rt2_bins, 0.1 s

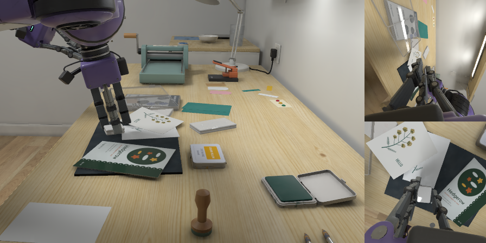R 539 -242 44, 19 -8 -98, -49 -87 -2, 35. L 575 -37 185, 55 -70 -45, 42 -23 88, 5. Camera 93 -926 337, 66 67 -34, 71 -70 1

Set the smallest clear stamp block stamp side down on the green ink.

0 128 123 137 128 128 128 205 128 128 128 128 128 128 241
